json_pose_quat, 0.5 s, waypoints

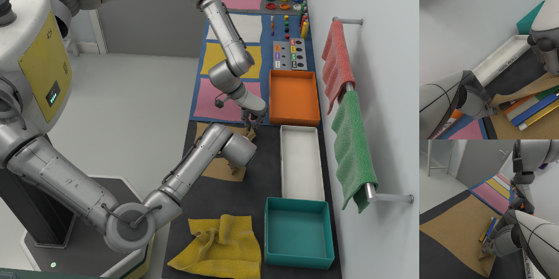R 624 -24 38, 0 2 -100, 5 100 2, 0, tips 17 43 136, 18 57 136, 7 48 68, -11 46 60. L 687 133 36, 2 -1 -100, -99 15 -3, 0, tips 16 -39 136, 18 -53 135, 7 -49 68, -12 -47 60. Base. Camera 608 -766 1036, -5 64 -77, 100 7 0
{"right": {"position": [0.624, -0.024, 0.038], "rotation": [0.003, -0.023, -1.000, -0.008], "gripper": 0.000, "thumb": [0.017, 0.043, 0.136], "index": [0.018, 0.057, 0.136], "middle": [0.007, 0.048, 0.068], "ring": [-0.011, 0.046, 0.060]}, "left": {"position": [0.687, 0.133, 0.036], "rotation": [0.007, -0.653, 0.757, -0.011], "gripper": 0.000, "thumb": [0.016, -0.039, 0.136], "index": [0.018, -0.053, 0.135], "middle": [0.007, -0.049, 0.068], "ring": [-0.012, -0.047, 0.060]}, "base": [0.000, 0.000, 0.000]}

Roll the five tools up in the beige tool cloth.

{"right": {"rotation": [0.003, -0.024, -1.000, -0.008], "thumb": [0.020, 0.065, 0.127], "index": [0.022, 0.036, 0.127], "middle": [0.007, 0.049, 0.068]}, "left": {"position": [0.679, 0.131, 0.048], "rotation": [0.006, -0.653, 0.758, -0.011], "thumb": [0.020, -0.063, 0.127], "index": [0.022, -0.035, 0.126], "middle": [0.007, -0.048, 0.068]}}
